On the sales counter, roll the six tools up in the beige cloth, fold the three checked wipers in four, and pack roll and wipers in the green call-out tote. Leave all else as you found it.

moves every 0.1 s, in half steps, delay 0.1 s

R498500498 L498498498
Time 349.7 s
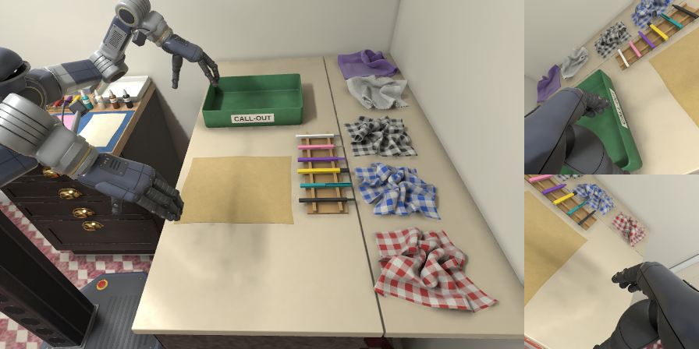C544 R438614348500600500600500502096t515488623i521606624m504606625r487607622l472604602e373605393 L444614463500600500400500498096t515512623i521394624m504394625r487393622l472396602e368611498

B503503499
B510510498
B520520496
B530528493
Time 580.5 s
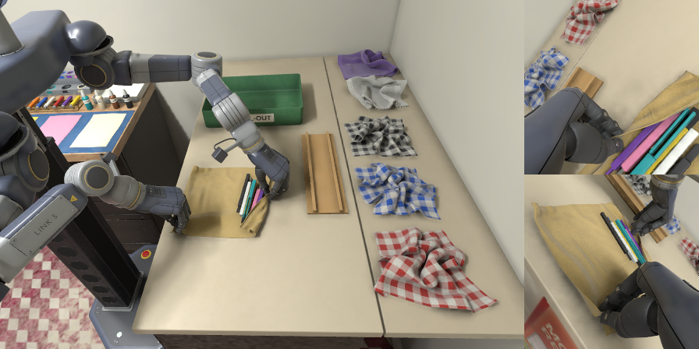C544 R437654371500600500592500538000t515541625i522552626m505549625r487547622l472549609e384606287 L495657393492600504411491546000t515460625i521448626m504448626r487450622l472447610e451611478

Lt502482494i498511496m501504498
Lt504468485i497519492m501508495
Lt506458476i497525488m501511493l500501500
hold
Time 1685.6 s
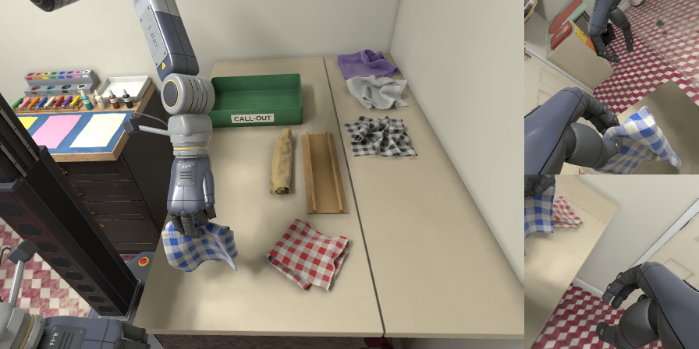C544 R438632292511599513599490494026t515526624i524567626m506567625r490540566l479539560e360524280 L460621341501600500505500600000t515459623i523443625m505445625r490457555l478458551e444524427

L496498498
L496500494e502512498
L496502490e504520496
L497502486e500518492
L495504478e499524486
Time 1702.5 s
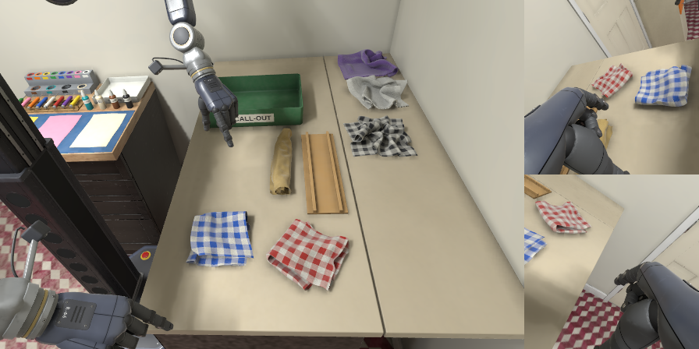C544 R439632301511599513599490494072t515488623i516605624m506544575r490540566l479539560e360524288 L464622412499598483439513578072t515513623i515394624m506456574r490460566l478461559e443517493

Le500510510
Le497516518
Le497518518
Le497518518
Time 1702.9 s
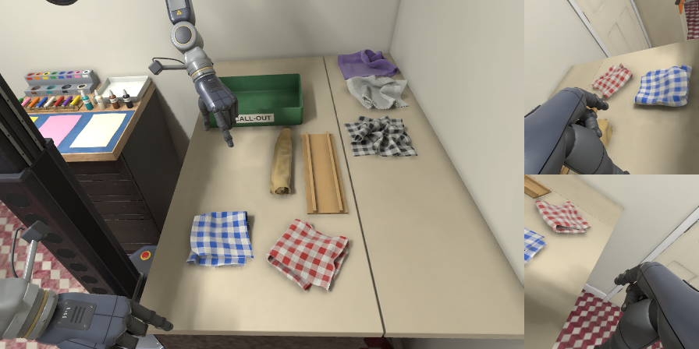C544 R439632300511599513599490494072t515488623i516605624m506544575r490540566l479539560e360524288 L464622412500598483439513578072t515513623i515394624m506456574r490460566l478461559e443519495

Le497518518
Le497518518
Le497520516
Le495520518
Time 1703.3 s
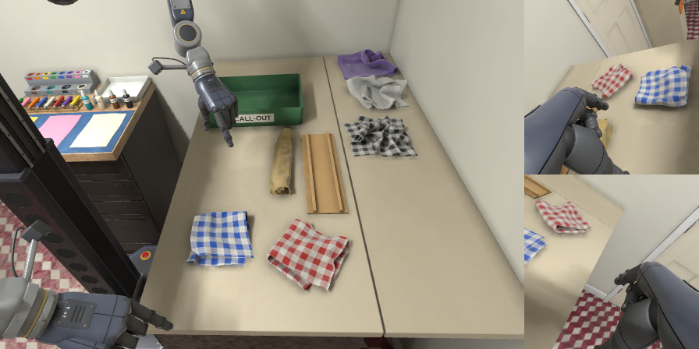C544 R439632301511599513599490494072t515488623i516605624m506544575r490540566l479539560e360524288 L464622412499598483439513578072t515513623i515394624m506456574r490460566l478461559e442523499

Le495522516
Le495522516
Le495522516
Le493526520
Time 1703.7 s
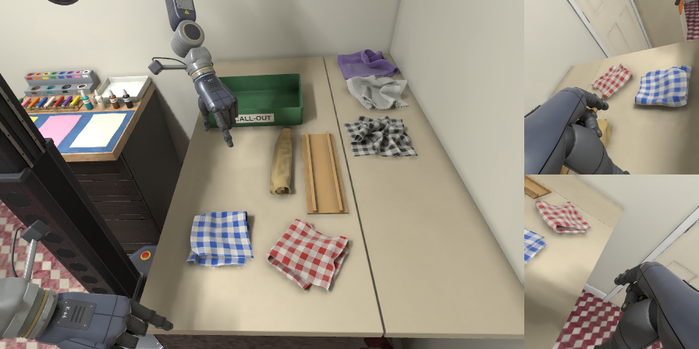C544 R439632301511599513599490494072t515488623i516605624m506544575r490540566l479539560e360524288 L464622412499598483439513578072t515513623i515394624m506456574r490460566l478461559e441529504

Le491532522
Le491532520
Le491532518
Le487540524
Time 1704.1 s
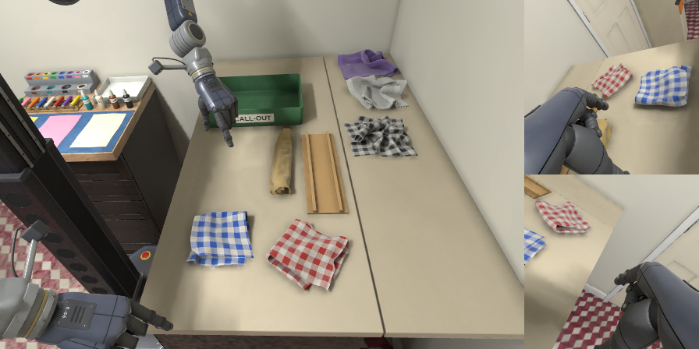C544 R439632301511599513599490494072t515488623i516605624m506544575r490540566l479539560e360524288 L464622412499598483439513578072t515513623i515394624m506456574r490460566l478461559e439534508

Le485548523
Le483550521
Le479558521
Le475568519
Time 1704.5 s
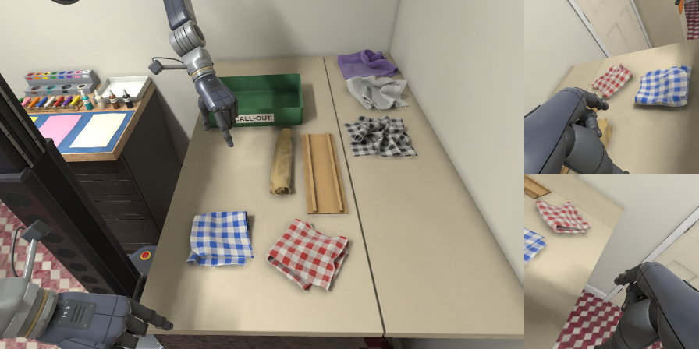C544 R439632301511599513599490494072t515488623i516605624m506544575r490540566l479539560e360524288 L464622412499598483439513578072t515513623i515394624m506456574r490460566l478461559e435544513

Le471572517
Le470574511
Le466578505
Le462582499
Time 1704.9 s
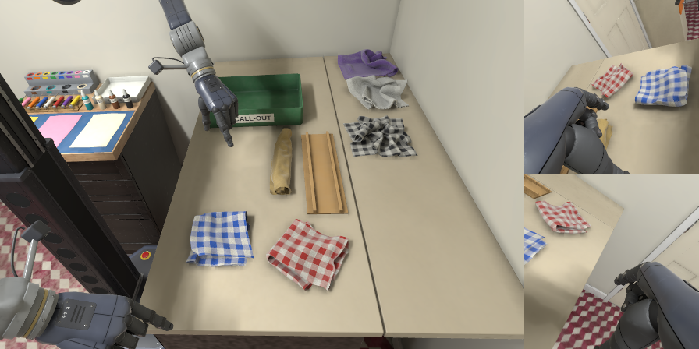C544 R439632301511599513599490494072t515488623i516605624m506544575r490540566l479539560e360524288 L464622412499598483439513578072t515513623i515394624m506456574r490460566l478461559e429560517

Le460582492
Le459582484
Rt500502501i499498501 Lt500498501i499506502e459578476
R504494506t500511501i499490501 L502498502500498500500t500489502i499517502e473550481
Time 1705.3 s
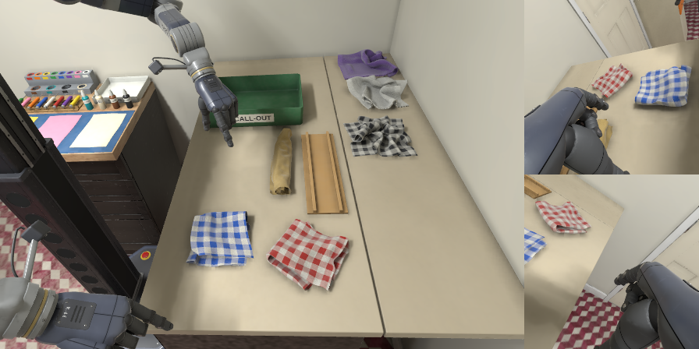C544 R439632301511599513599490494072t515488623i516605624m506544575r490540566l479539560e360524288 L464622412499598482439514578072t515512623i515394624m506456574r490460566l478461559e420578515

R510490510502502500500t500511501i499489501 L510494504500494500500t500488501
R519484519t500514501i500486501 L520490509498490500500t500486501i500511500
R529478525504502500500i500488500 L528488511496486502500i500508499
R541470532504504500500i500488500 L538484513496480504500i500510500
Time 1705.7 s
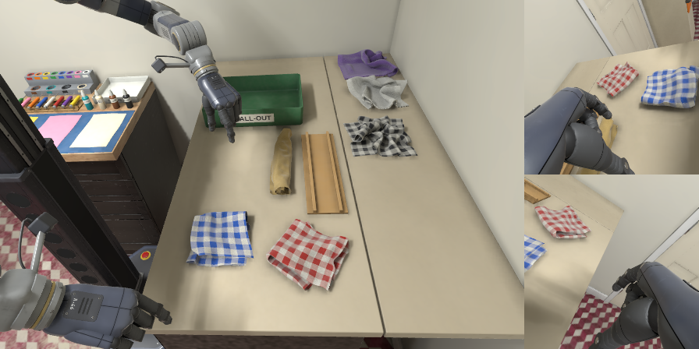C544 R442630303511598514599490493051t515501627i515591626m506544575r490540566l479539560e361523288 L468621413500598482435514574049t515498627i515412626m506456574r490460566l478461559e417585512

R551462538506506500500t500502498i500489500 L547480514496476504500t500498498i500511500
R556458544506506500500t500508499i500488500 L553478516496472504500t500492499i500512500
R558456546506506500500t500510500i500488500 L557476518496470504500t500490500i500512500
R558454546508508500500t500511500i500487500 L559476520494470504500t500489500i501513500
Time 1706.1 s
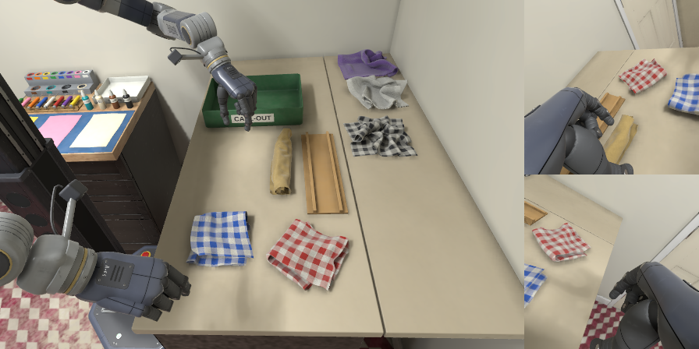C544 R454621312511598518599491489037t515508624i515576626m506544575r490540566l479539560e364525287 L479617416500598478421513560036t515492624i515425626m506456574r490460566l478461559e419585510

R558454544508508500500t500511500i500494500 L559474518494470504500t500489500i501512500e522490489
R560456546506506500500t500510500i500494500 L557474518496470504500t500490500i500507500e527486487
R560456546506506500500t500510500 L559476518496468504500t500490500i500504500e527488485
R558456546506506500500t501500500 L559476518494468504500t500489500e527488483
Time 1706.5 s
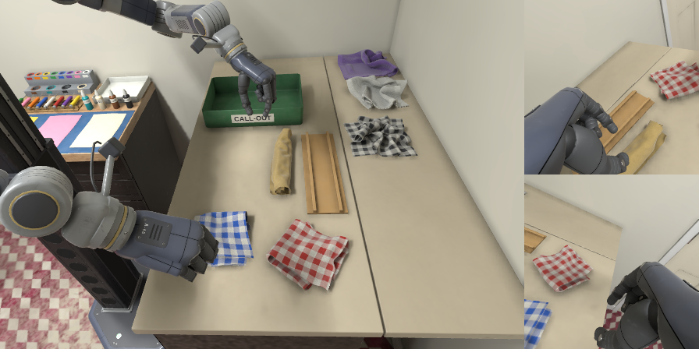C544 R470611324511597524598493482018t515522625i515566626m506543574r490540566l479539560e375527286 L495610420503597474408512536016t515478625i515438626m506457574r490460566l478461559e425583507

R558456546506506500500t501505499i501492498m500500499r500500499l500500499 L557474518494470502500t500499499i500503499
R558456544508506500500t500505500i500499500m500501500r500499500l501500500e562490508 L557474518496472502500t500495499i501507498m500500499r500500499
R558456544506506500500t500507499i501495499m500500499r500500499e566490513 L557474518496472504500t500495500i500500499m499500500r500499500
R558458542506508500500t499500500i499504500m500500501r500500501 L555472516494472504500t500494499i500503499m500500499r500500499
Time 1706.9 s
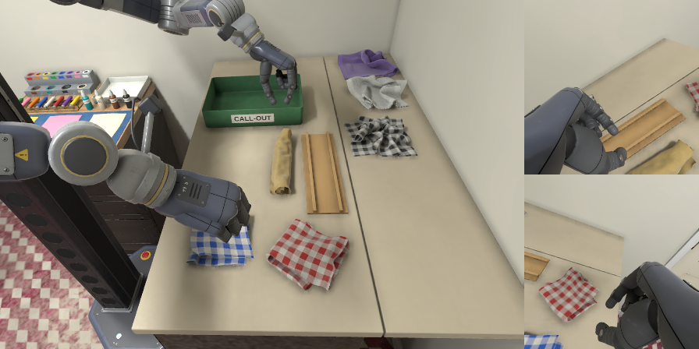C544 R482602332511595528597495478012t515527624i516562625m506544574r490540566l479539559e385526287 L507606423506596472402511517008t515473624i516442625m506456574r490460566l478461559e429580504

R558460542506508498500t500501500i500503500e556516510 L555470514494474502500t501490497i501507497m500500497r500500497l501499498
R556462540506508498500i499504501e556520512 L554470512494476502500t501486495i502514495r500500497
R557464538506508500500e559510518 L552470510494478502500t501488496m500500497r500500497l501499497
R557464538504508500500e561516520 L554468510494478502500i501506498m500500497r500500497l501500498
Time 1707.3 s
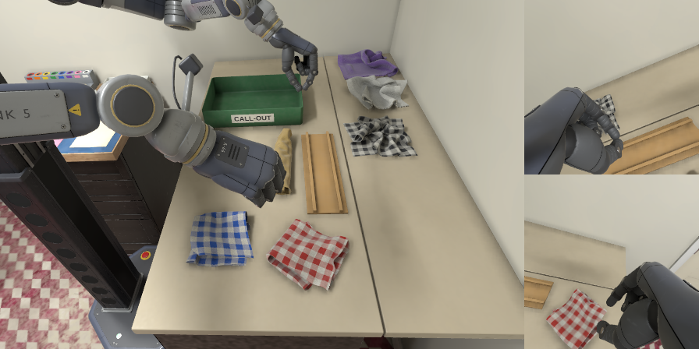C544 R495594341513594532596496472012t515528624i515565625m506544575r490540567l479539560e397527290 L520599426509594468400508497000t516461621i517450622m506456571r490460563l479460557e436575499

R557462538504508500500e559522522 L554468512494478502500t499509503i498489504m500500503r500500503l500501503
R557464538506508500500 L554468512494478502500t499507503m500500502r500499503l500501503
R557464538504508500500 L554470512492476502500i498490503l500500502
R557462538504508500500 L552468512492476502500t500502501m500500502r500500502l500500501
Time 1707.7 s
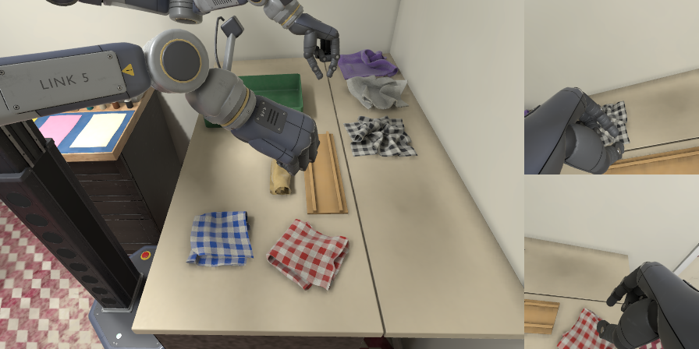C544 R509586350514593535594499466011t515528624i515566626m506544575r490540567l479539560e410530295 L533592428512593465402505480003t515467624i516441625m506456572r490459565l479461559e442569493

R557462538506508500500e556490542 L552468512494478502500e525460463
R555464538504508498500 L554468512494478502500i500499500e526456459
R555464538504508498500 L552468510494478502500e524458453
R555464536504506500500 L550470510494478502500e522456449
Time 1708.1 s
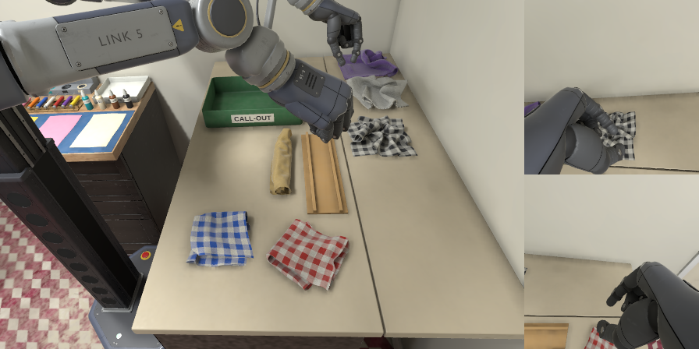C544 R524577359516591537591500460011t515528624i515566626m506544575r490540567l479539560e425527306 L547585431517591463408501461005t515468624i516439625m506456574r490460566l479461560e449559482

R553464536504506500500 L546472510494480500500
R545470532504506498500 L538476507496482500500
R535476525504506498500 L530480507498486500500
R523482517 L520482505498490500500
